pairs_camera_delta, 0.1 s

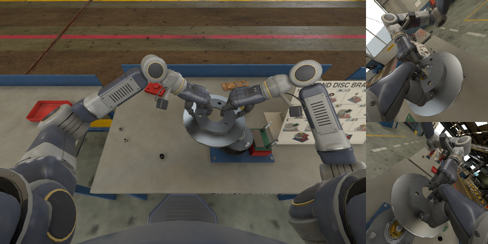R 178 -25 543, -17 51 84, -98 -15 -11, 21, tips 15 24 124, 15 74 125, 6 45 63, -10 42 56, -22 41 51. L 64 -30 546, 17 54 82, -98 4 18, 21, tips 15 -23 124, 15 -73 125, 6 -44 63, -10 -42 56, -22 -42 51. Base. Head 0 57. Camera 654, 0 -54 -84

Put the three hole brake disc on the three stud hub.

R: position x=+42 y=+9 z=-16 rotation rx=-0.1 ry=+0.4 rz=+1.8 grip=-15 thumb thumb_x=+5 thumb_y=+45 thumb_z=-23 index index_x=+9 index_y=-51 index_z=-26 middle middle_x=+0 middle_y=+0 middle_z=+0 ring ring_x=+0 ring_y=+0 ring_z=+0 little little_x=+0 little_y=+0 little_z=+0 | L: position x=+43 y=+5 z=-15 rotation rx=+0.5 ry=+1.6 rz=+1.7 grip=-15 thumb thumb_x=+6 thumb_y=-45 thumb_z=-22 index index_x=+9 index_y=+49 index_z=-25 middle middle_x=+0 middle_y=+0 middle_z=+0 ring ring_x=+0 ring_y=+0 ring_z=+0 little little_x=+0 little_y=+0 little_z=+0 | base forward=+0 left=+0 turn_left=+0.0
